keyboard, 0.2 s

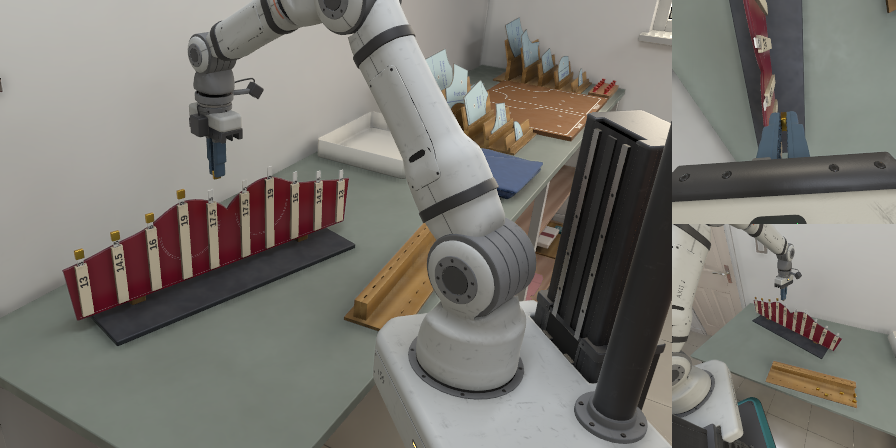R -209 499 1181, 0 100 0, 67 0 -74, 6. Base. Camera 768, 2 46 89, 100 -4 0

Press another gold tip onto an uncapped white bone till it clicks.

> a1 w2 e1 x6
